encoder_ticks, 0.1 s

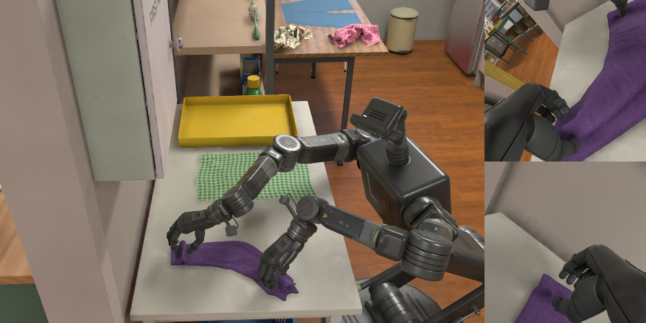R joints 118 -7 -97 43 -127 66 -110, 781 42 918, 34 -6 -94, 93 -16 34, 28, tips 15 25 124, 21 68 125, 4 67 125, -13 65 122, -28 70 110. L joints -34 136 62 113 79 -76 84, 556 207 909, 1 0 -100, -96 -29 -1, 40, tips 15 -19 124, 21 -75 125, 4 -75 125, -13 -75 122, -28 -76 109. Torso joints 121. Base. Camera 892 1147 1976, -21 -80 -57, -96 27 -2
3386,1967,943,2532,599,2803,793,28,15,25,124,21,68,125,4,67,125,-13,65,122,-28,70,110,1663,3590,2759,3333,2947,1186,3004,40,15,-19,124,21,-75,125,4,-75,125,-13,-75,122,-28,-76,109,121,0,0,2048

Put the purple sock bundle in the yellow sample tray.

3388,1964,945,2528,602,2805,789,30,15,23,124,21,70,125,4,69,125,-12,70,121,-27,72,109,1666,3591,2760,3331,2951,1185,3001,44,15,-17,124,21,-76,125,4,-76,125,-12,-76,122,-27,-78,110,121,0,0,2048
